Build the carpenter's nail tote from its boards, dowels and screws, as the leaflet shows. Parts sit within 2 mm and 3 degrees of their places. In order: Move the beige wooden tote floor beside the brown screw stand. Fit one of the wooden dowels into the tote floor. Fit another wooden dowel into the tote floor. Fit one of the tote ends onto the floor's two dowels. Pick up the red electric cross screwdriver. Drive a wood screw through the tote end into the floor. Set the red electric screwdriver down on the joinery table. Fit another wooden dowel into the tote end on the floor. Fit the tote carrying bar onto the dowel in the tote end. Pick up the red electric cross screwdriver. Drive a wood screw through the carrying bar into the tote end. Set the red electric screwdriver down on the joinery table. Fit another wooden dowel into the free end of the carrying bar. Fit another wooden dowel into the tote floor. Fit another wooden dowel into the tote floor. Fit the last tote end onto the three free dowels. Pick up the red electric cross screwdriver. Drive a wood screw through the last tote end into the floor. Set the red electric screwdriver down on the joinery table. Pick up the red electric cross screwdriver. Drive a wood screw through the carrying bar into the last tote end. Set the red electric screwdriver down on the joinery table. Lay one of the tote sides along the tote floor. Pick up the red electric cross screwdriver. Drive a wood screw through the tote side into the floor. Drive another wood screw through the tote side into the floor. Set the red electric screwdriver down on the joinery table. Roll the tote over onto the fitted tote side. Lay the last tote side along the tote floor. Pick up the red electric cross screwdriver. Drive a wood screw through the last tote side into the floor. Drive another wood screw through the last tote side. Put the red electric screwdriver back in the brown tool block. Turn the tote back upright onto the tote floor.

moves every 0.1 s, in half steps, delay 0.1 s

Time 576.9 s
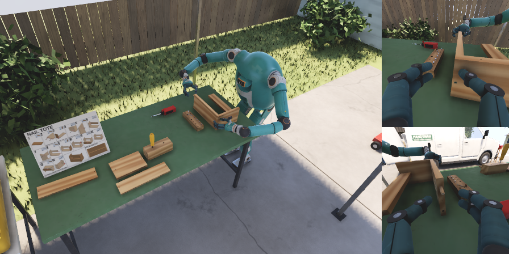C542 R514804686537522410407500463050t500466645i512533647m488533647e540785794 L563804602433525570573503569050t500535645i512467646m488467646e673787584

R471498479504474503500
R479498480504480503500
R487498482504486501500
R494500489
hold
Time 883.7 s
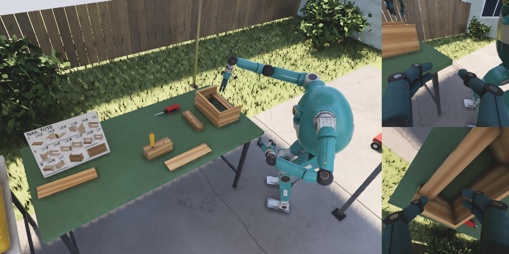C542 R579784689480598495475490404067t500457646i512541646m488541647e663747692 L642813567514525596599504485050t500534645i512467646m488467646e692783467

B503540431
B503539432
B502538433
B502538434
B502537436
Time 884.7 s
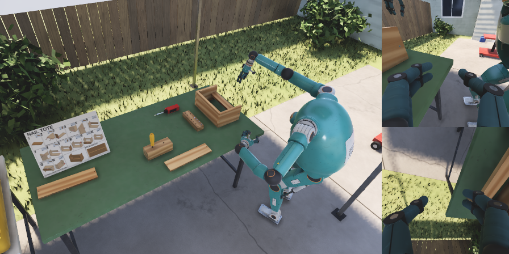C542 R623784718480598505434490426067t500457646i512541646m488541647e698747681 L622813580556525579581504441050t500534645i512467646m488467646e620783468

B501528453
B501526456
B501523459
B501521463
B501519468
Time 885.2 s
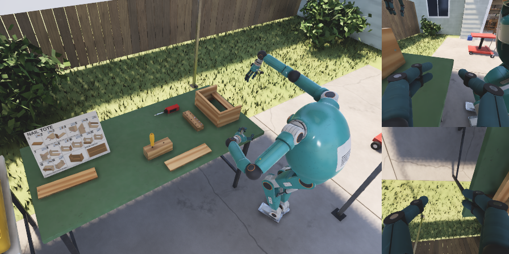C542 R640784722481598508423490438067t500457646i512541646m488541647e708747674 L617813586568525569570504429050t500534645i512467646m488467646e597783476

B500516472
B500514476
B500511481
B500509485
B500506490
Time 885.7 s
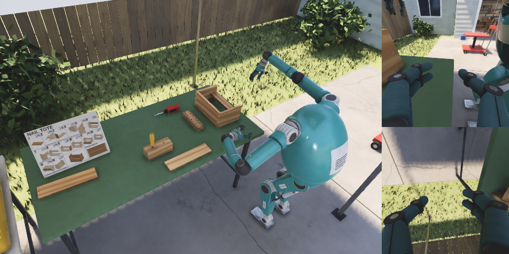C542 R649784723482598509418490444067t500457646i512541646m488541647e713747669 L614813590574525563564504423050t500534645i512467646m488467646e586783482

B500503494
B500501500
B501503505
B503507512
B504512519
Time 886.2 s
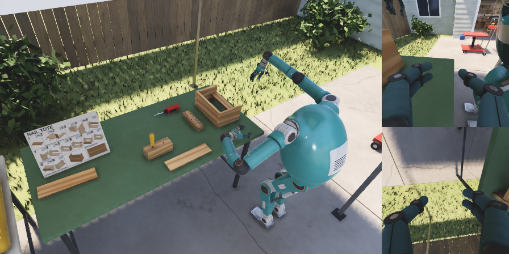C542 R646784723481598509418490444067t500457646i512541646m488541647e710747669 L613813589573525563564504424050t500534645i512467646m488467646e584783480

B505516526
B506520532
B506523537
B507527542
B508530548
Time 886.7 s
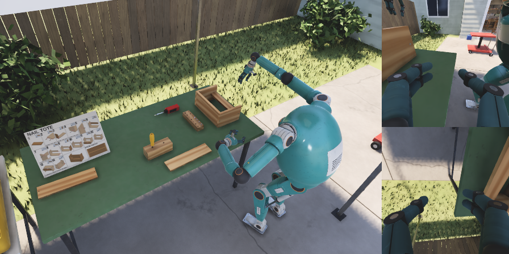C542 R613785710481598507426490434067t500457646i512541646m488541647e684747664 L597813573565525572573504432050t500534645i512467646m488467646e582783462

B509532552
B510534555
B510536558
B510537561
B510538563
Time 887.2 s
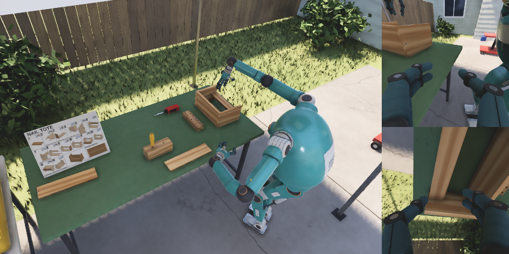C542 R562785680480598503441490420067t500457646i512541646m488541647e641747650 L575813542548525584586504449050t500534645i512467646m488467646e585783431

B510539563
B510539563
B510539562
B510538561
B510536559
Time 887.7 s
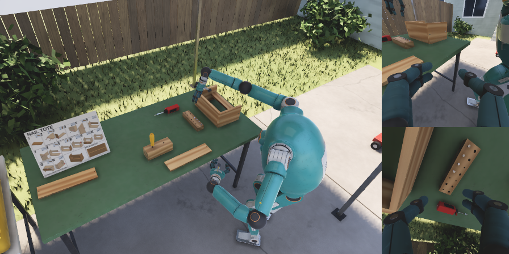C542 R515785634480598498462490408067t500457646i512541646m488541647e598747624 L559813503527525593596504471050t500534645i512467646m488467646e595783397

B510534557
B509532553
B508530548
B508527543
B507524539
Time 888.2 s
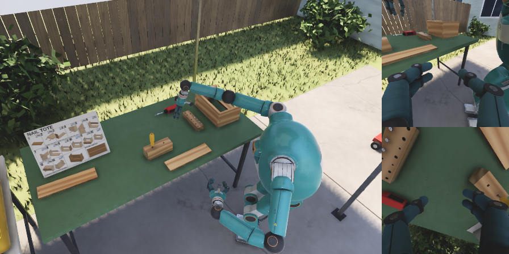C542 R485784589480598494480490402067t500457646i512541646m488541647e569747596 L554813470509525596599504490050t500534645i512467646m488467646e609783373

L500500502 B506520533
B505516527
B504512520
B502508513
B501504507
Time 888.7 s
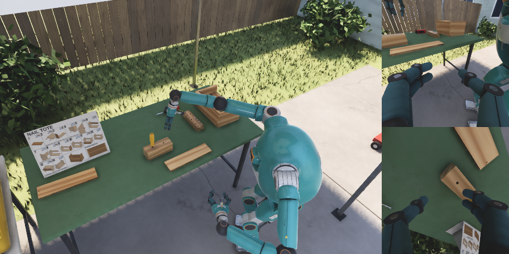C542 R474784566481598492489490401067t500457646i512541646m488541647e556747580 L553813453500525597600504499050t500534645i512467646m488467646e617783362

hold
hold
hold
hold
R500502498t500499500i500501500m500501500
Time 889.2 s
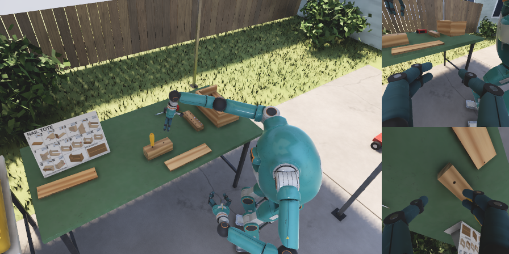C542 R473784565481598492490490401067t500457646i512541646m488541647e556747580 L553813453499525597600504500050t500534645i512467646m488467646e618783362

R508510489502494498500t500491500i500510500m500510500
R514520476503486496500t500483500i500518500m500518500
R523534461503478494500t500481500i500519500m500519500
R528542452505472493500t500487499
R533548447505468493500
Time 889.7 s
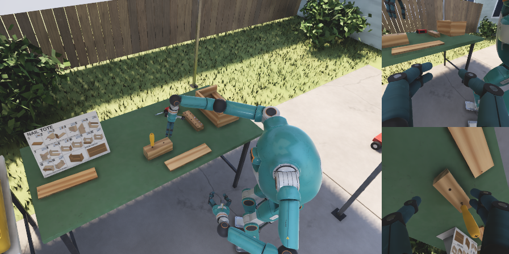C542 R478791558486599493504493400104t500439646i512560647m488560647e557753581 L553813453499525597600504500050t500534645i512467646m488467646e618783361

R534546445505468493500
R534548445505468493500
R532548445505468493500
R532548445505468493500
R534548445505468493500
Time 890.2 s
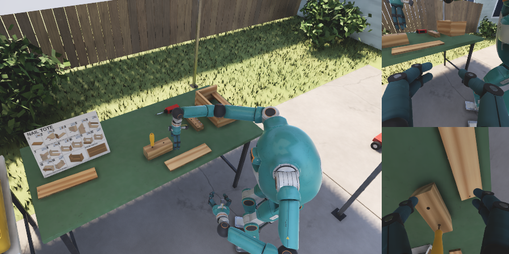C542 R487804543494600495534498406108t500437645i512561647m488562647e557762578 L553813453499525597600504500050t500534645i512467646m488467646e618783361

R533546447505470493500
R531544449505472493500
R523534459503476494500
R517526470503484494500
R509512485503492496500
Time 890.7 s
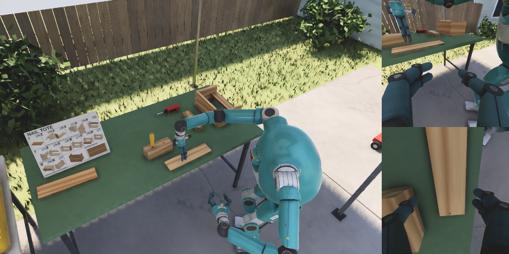C542 R495815531500600499554499416108t500437645i512562647m488562647e557767573 L553813453499525597600504500050t500534645i512467646m488467646e618783361

R503504496
hold
hold
hold
hold
R507518497500500502500
